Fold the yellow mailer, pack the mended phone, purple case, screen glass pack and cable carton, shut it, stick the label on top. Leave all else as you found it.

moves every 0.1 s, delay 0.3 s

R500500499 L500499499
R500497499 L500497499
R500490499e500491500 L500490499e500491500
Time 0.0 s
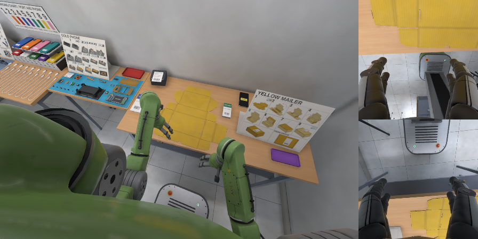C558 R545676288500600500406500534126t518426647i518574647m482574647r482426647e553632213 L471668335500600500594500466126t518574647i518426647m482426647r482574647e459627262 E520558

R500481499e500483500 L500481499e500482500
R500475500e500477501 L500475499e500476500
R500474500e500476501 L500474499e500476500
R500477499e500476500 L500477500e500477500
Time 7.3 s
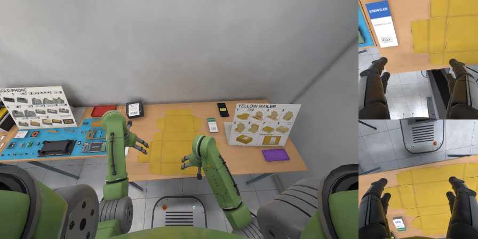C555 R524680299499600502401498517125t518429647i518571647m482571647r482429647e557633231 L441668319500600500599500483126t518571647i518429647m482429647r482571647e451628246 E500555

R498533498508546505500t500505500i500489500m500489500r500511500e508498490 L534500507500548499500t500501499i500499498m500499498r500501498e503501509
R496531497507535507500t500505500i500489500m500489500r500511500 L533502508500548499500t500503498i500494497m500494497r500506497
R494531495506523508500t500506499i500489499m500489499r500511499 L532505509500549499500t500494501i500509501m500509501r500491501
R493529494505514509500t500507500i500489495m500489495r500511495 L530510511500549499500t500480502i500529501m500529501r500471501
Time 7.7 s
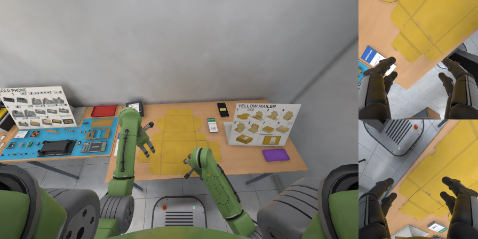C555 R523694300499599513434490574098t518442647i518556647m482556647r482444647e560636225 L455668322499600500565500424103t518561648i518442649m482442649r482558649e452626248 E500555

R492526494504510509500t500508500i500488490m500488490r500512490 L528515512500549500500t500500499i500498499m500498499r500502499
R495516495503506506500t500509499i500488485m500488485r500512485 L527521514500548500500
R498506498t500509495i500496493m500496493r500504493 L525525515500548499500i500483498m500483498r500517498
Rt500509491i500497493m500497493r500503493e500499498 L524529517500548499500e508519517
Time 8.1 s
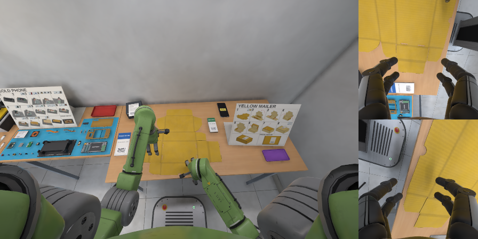C555 R521707299494598521463479590076t518449647i518542644m482542644r482458644e564637221 L468671326499600500500500400082t518552649i518454649m482454649r482546649e454628253 E500555

Rt500509488 L522532518501548499500t500501500
Rt500504494i500498497m500498497r500502497 L522533518501549499500
Rt500503495 L522533518501549499500
Rt500502497 L521534517501549499500
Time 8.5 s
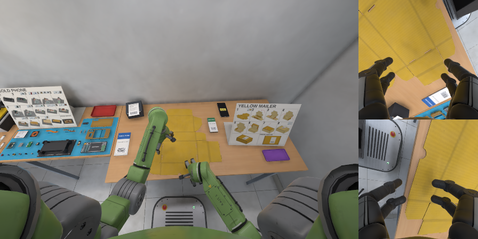C555 R520709298491597523467476591056t518462640i518533633m482533633r482467633e565636219 L478682333499600499436499423108t518562646i518438647m482438647r482562647e457634260 E500555

Rt500503497i500499499m500499499r500501499 L519535515501545499500
Rt500502501i500495498m500495498r500505498 L512536509501529500500
Rt500500501i500499500m500499500r500501500 L506535504
Rt500501498i500501501m500501501r500499501 L501529500
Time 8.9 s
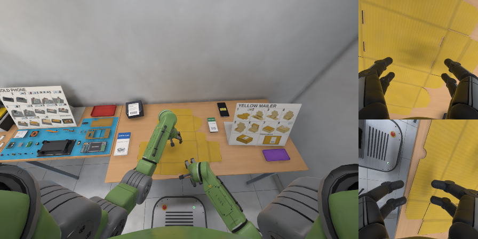C555 R520709298491597523467476591050t518466633i518532631m482532631r482468631e565636219 L487696341500600499402500482108t518562646i518438647m482438647r482562647e461638268 E500555

L499521499
L499515499501500499500
L499510499
L499507499
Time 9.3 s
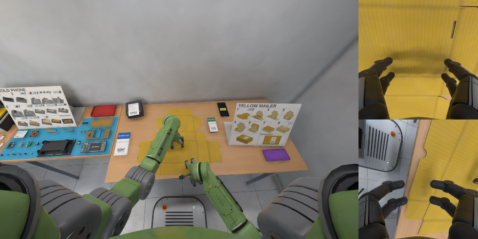C555 R519709298491597523467476591047t518468632i518531630m482531630r482469630e565636219 L490709343499600499400499499108t518562646i518438647m482438647r482562647e463639271 E500555

hold
hold
hold
Lr500499501
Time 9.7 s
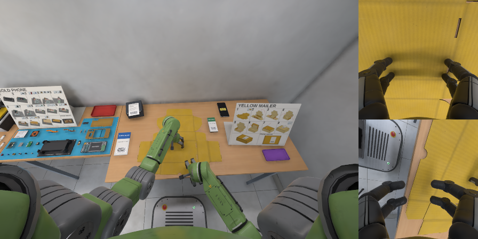C555 R520709299491597523467475591047t518468631i518531631m482531631r482469631e565636220 L490711344500600501400500500108t518562646i518438646m482438647r482563646e463639273 E500555

hold
R499500501
hold
Lr500498501
R500500501
hold
R500501501 Lm500499500
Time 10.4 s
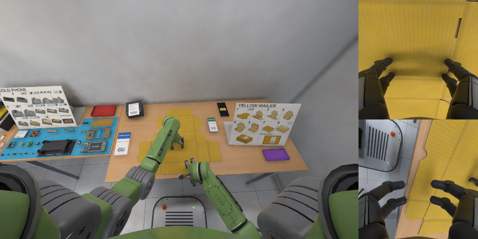C555 R519709299491597523467475591047t518468631i518532631m482532631r482468631e565636220 L490711344500600501400500500108t518562646i518438646m482438647r482563646e463639272 E500555

R500506501499500499500 L498510499
R499512501497500499500 L498513499
R499515501496500499500
R499514502496500499500 Li500499501r500497501
R499509503
R500504502
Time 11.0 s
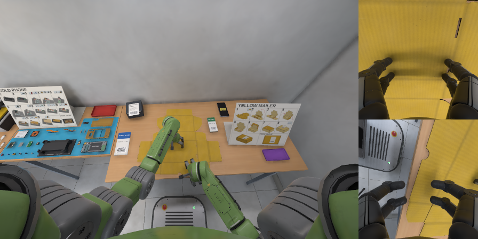C555 R519712299492598521466478592047t518468631i518532631m482532631r482468631e564637222 L490711345500600501400500500108t518562646i518438646m482438647r482563646e463639273 E500555

L499514498
hold
R500501503
R500501506r500498501
R500501510 Lm500501500
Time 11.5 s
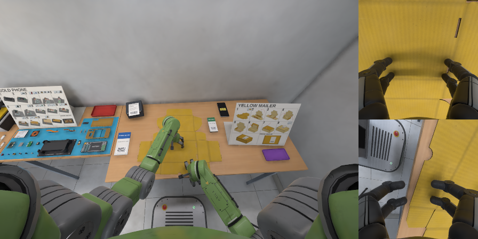C555 R519715299493598518466481592047t518468631i518532631m482532631r482469630e563638224 L490711345500600501400500500108t518562646i518438646m482438647r482563646e463639274 E500555

R500501512 Lr500496502
R500501512r500499502 Lt500499501
R500496509501500500500
R500489508502499500500
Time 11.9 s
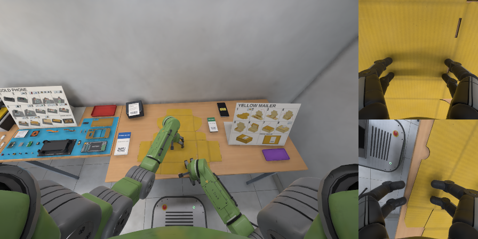C555 R519714301493598518466481592047t518468631i518532631m482532631r482468630e562638225 L490711345501600501400501500108t518562646i518438647m482438647r482563646e463639274 E500555

R500484508503499501500r500503500 L498514498
R500480509r500505499
R500479512502500501500r500506498 Lr500495501
R500480514502500501500r500502499 Lt500499500
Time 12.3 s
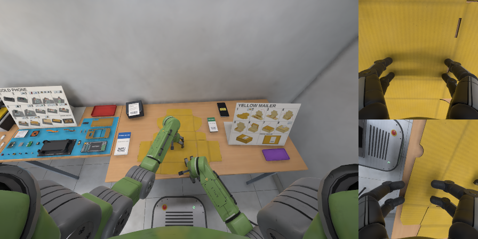C555 R519712303493598519466480592047t518468631i518532631m482532631r482463633e561639226 L490711345500600501400500500108t518562647i518438647m482438647r482563647e463639274 E500555

R499481519
R499482522
R499485526 Lr500495502
R500490527500500500500
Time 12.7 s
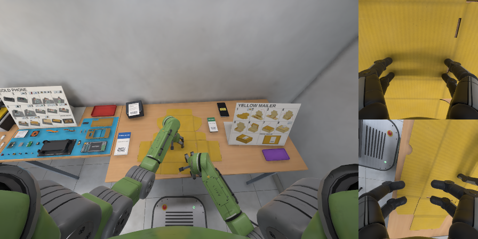C555 R519703308491597523466476591047t518468631i518532631m482532631r482468631e560638225 L490711345500600500400500500108t518562647i518438647m482438646r482563646e463639274 E500555

R500497528502500500500
R500504526503500501500
R500508525504500501500
R500510524505500502500
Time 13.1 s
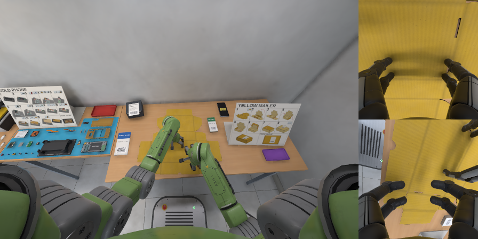C555 R519697318491597524466475591047t518468631i518532631m482532631r482468631e556638232 L490711345500600501400500500108t518562647i518438646m482438646r482563646e463639274 E500555

R500511522505500502500
R500511516504500502500
R500501501501500500500 Lr500494502
R500492484498500499500
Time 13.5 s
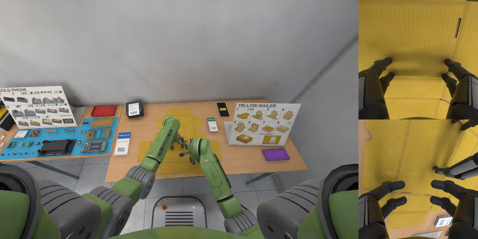C555 R519701327489595529467469589047t518468631i518532631m482532631r482468631e553640237 L490711345500600501400500500108t518562647i518438646m482438646r482563646e463639273 E500555

R500491472
R500497467
R500505465497500499500
R502510467496500498500
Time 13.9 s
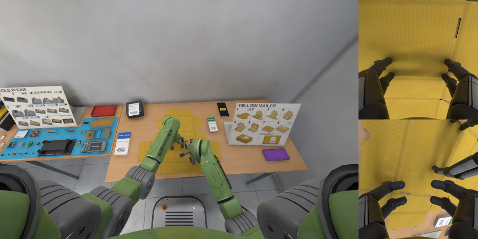C555 R519700325489595530467468589047t518468631i518532631m482532631r482468631e553640236 L490711344500600501400500500108t518562647i518438646m482438646r482563646e463639273 E500555

R513503479496501498500
R525492493496502497500
R532485501496502496500 Li500500501
R534485502497502496500
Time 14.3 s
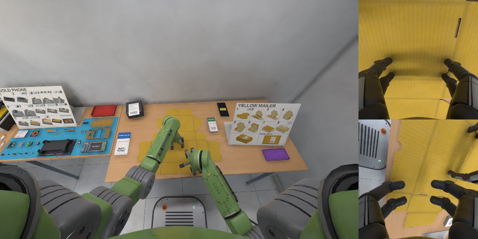C555 R520701311491596527466472590047t518468631i518532631m482532631r482468631e559638226 L490711345500600501400500500108t518562647i518438646m482438646r482562647e463639274 E500555

R534485502497502495500
R532486503497502495500
R521491503
hold
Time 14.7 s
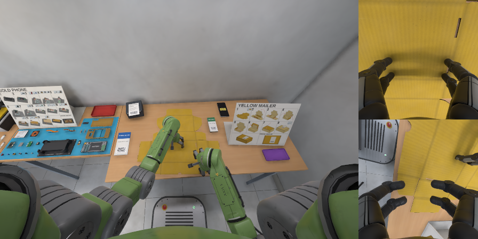C555 R533696309496597523468477592047t518468631i518532631m482532631r482468631e557636222 L490711345500600501400500500108t518562647i518438646m482438646r482562647e463639273 E500555

hold
hold
Lr500493502
hold
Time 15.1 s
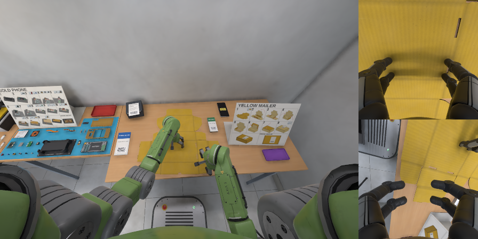C555 R540692309499598521468479592047t518468631i518532631m482532631r482468631e554635221 L490711345500600501400500500108t518562647i518438646m482438646r482562647e463639273 E500555

R500501503
R500501504 Lt500500499
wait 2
Lt500500501
R497503500 Lt500500501
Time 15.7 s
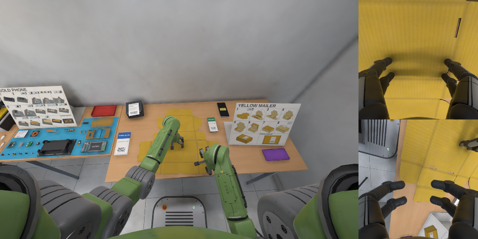C555 R540692310499598521468480593047t518468631i518532631m482532631r482468631e554635222 L490711345500600501400500500108t518562647i518438646m482438646r482562647e463639273 E500555

R483514493500500502500
R469525486501498503500 Li500501501
R461531481501497504500
R460531481501497504500
R467530484500498504500
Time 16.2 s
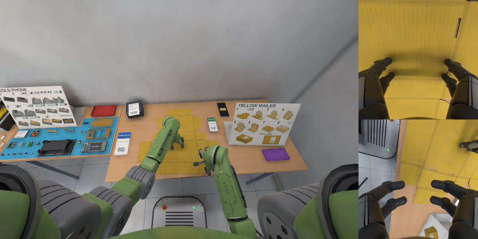C555 R538694309499598521468479593047t518468631i518532631m482532631r482468631e556635221 L490711345500600501400500500109t518562647i518437646m482438646r482562647e463639273 E500555

R476528490498499503500
R487526496497499502500
R495522501496499500500
R500513502
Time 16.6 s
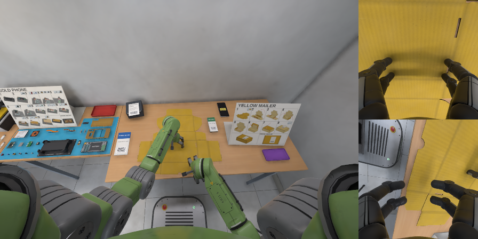C555 R523706301494597523466477591047t518468631i518532631m482532631r482468631e563637221 L490711345500600501400500500109t518562647i518438646m482438646r482562647e463639273 E500555

R500505503
hold
R500502502
Rr500498502
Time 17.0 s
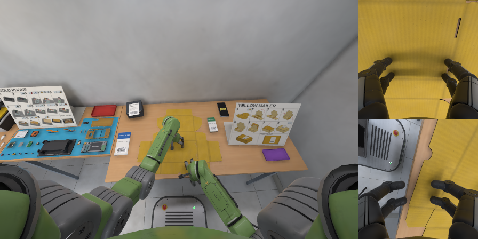C555 R520715299493598518466480592047t518468631i518532631m482532631r482469630e562639224 L490711345500600501400500500109t518562647i518438646m482438646r482562647e463639273 E500555

R500502506
R500502510
R500502513
R500502514
R500497512501500501500r500500503 Li500502501r500492501
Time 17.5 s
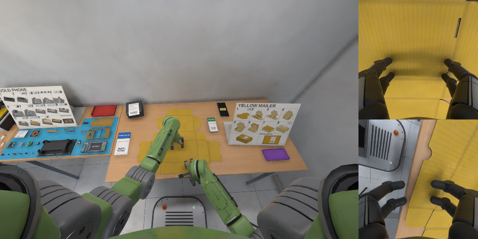C555 R519715300493598518466481592047t518468631i518532631m482532631r482468629e562639224 L490711345500600501400500500109t518562647i518438646m482438646r482562647e463639274 E500555

R500490510503500501500
R500484511t500506499
R500480511503499501500t500505499r500504500 Lr500492502
R500479513503499501500t500501500r500507498e498494500 Le499503498
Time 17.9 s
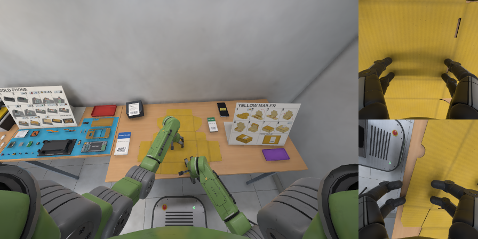C555 R520714303493598518466481592053t519463632i518532631m482532631r482465632e560640227 L490711345500600501400500500109t518562647i518437646m482438646r482562646e463639274 E500555

R499478516503499501500r500510497
R498478521t500499500r500512496 Lt499501500i500503502
R498480525r500515495
R499483529r500518494
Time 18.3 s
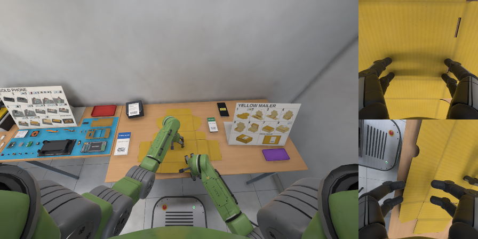C555 R520706306492597522466477591046t518469631i518532631m482532631r482459634e560638225 L490711345500600501400500499109t519562647i518437646m482438646r482562646e463639274 E500555

R498488531r500519494 Li500505501
R498495531503500501500r500519494
R498503530505499501500r500517496 Li500507501
R499508527505499501500r500512498 Li500507502r500491503
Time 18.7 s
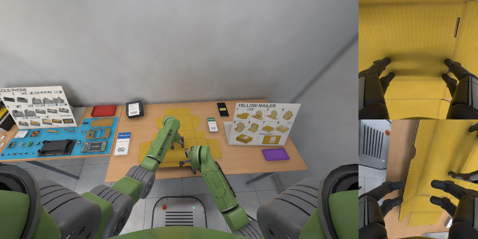C555 R520699314491597522467476591047t518468631i518532631m482532631r482461631e557638230 L490711345500600501400500499111t519562647i518435647m482438646r482563646e463639274 E500555

R499509526505499502500r500507500 Li500508502
R499511523505500502500r500504501 Lt499500500m500500501
R499511517504500502500r500501502 Li500509502r500490503
R500502501501500500500r500498503 Lr500490502
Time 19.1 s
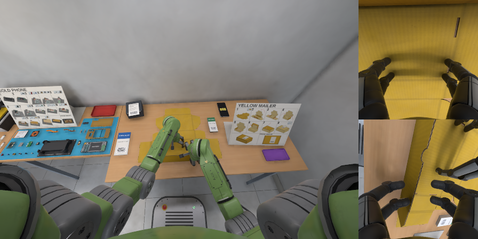C555 R519700325490596527467471590047t518468631i518532631m482532631r482476627e553640236 L490711345500600501400500499111t519562647i518435646m482438646r482563646e463639273 E500555

R500492484498500499500r500496504 Li500510502
R500491472r500493504 Lm500499500r500490502
R500497467r500493503 Li500511502
R500506464498499500500r500494502 Lr500490502
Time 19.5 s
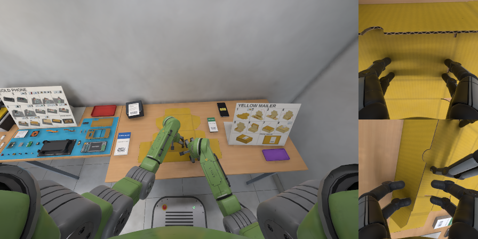C555 R519701328489595530467468589047t518468631i518532631m482532631r482478628e552641238 L490711345500600502400500499111t518562647i518435646m482438647r482563647e463640273 E500555

R502510465496500499500r500495501
R513503478496501497500r500498500 Li500512502r500489502
R525492492496501496500r500499499
R532485500497502496500 Li500513502
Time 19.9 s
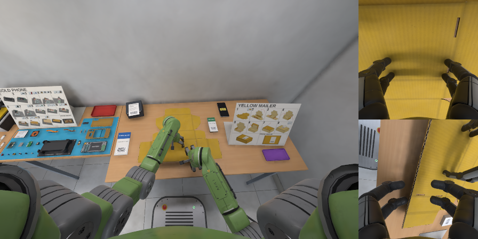C555 R519701314489595528466470589047t518468631i518532631m482532631r482470632e557639228 L490711345500600502400500499111t518562646i518436646m482438647r482563647e463640273 E500555

R533485501497502496500
R533484502497502496500 Li500513502
R531486501497502496500 Lr500488502
R520491501498502497500 Li500513502
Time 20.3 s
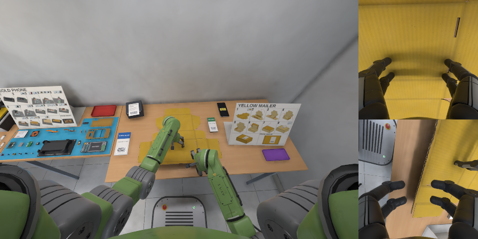C555 R530697310494597524467475591047t518468631i518532631m482532631r482468631e558637223 L490711345500600501400500499110t518562646i518436646m482438647r482563647e463640273 E500555

R508497501 Lt501500500
hold
R500500502499500499500 Li500513502r500487502
hold
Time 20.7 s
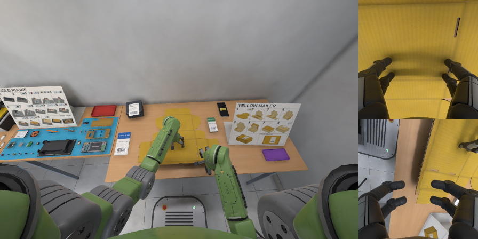C555 R540693310499598522468479593047t518468631i518532631m482532631r482468631e554635221 L490711345500600501400500499109t518562646i518437646m482438647r482563646e463639273 E500555

hold
Li500514503
Lt500500501
Lr500486503
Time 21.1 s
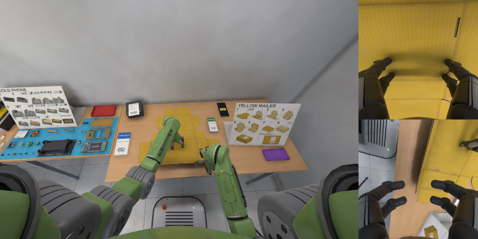C555 R540693310499598521468480593047t518468631i518532631m482532631r482468631e554635222 L490711345500600501400500499109t519562646i518437646m482438647r482563646e463640273 E500555

R499500500
hold
R499501501 Lt499500500i500515503m500498501
hold
Lm500498500
R500512504499499500500
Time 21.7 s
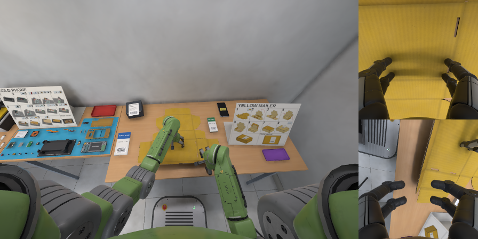C555 R540692309499598521468480593047t518468631i518532631m482532631r482468631e554635221 L490711345500600501400500499109t519562647i518437646m482438647r482563647e463639273 E500555

R502532510498498500500 Li500514502r500486502
R503543515498496499500
R502537518498493499500 Lm500500499
R501522518499491499500 Lt499500499m500501499
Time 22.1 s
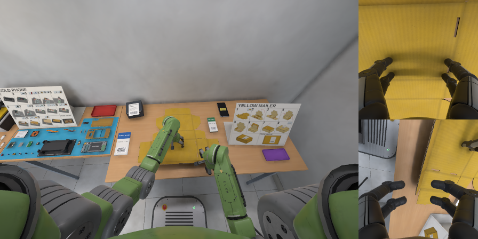C555 R540696311499598520467481593047t518468631i518532631m482532631r482468631e554635222 L490711345501600501400501499108t519562647i518438647m482437647r482563647e463639273 E500555

R501505519500489498500 Lm500501500
R498495519500484497500
R493490521500478496500 Lr500485503
R488490520500475496500
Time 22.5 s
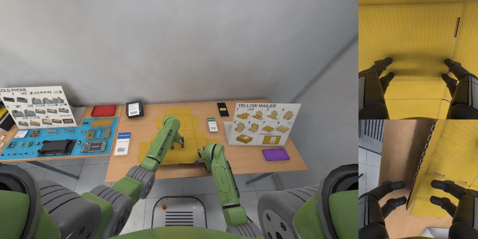C555 R541709317499598518458484589047t518468631i518532631m482532631r482468631e552639230 L490711345501600501400501499108t519562646i518438647m482438646r482563646e463639273 E500555

R485491518500474496500 Lt500499501
R482493513500475495500
R481494510500475495500r500502499e498495512 Li500513503e499503498
R480495507500477496500 Lt501500500
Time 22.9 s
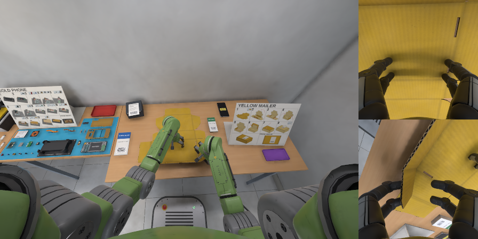C555 R538705325499598518432486572047t518468631i518532631m482532631r482467631e551640237 L490711345501600501400501499108t518562646i518438646m482438647r482563646e463639273 E500555

R479496505500479497500t500501499
R478497503500481497500t500502499 Lr500484503
R478498500500484497500
R478500498500487498500t500503499r500500501
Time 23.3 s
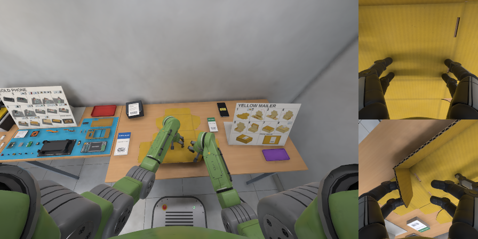C555 R531702328499598517411491545049t519467632i518532631m482532631r482468630e550638243 L490711345501600501400501499108t518562646i518438647m482438647r482563646e463640273 E500555

R478501497500489499500
R489502497500491499500t500503499
R509501499500493499500t500502499 Lt500499501i500513502
R526500496500495499500
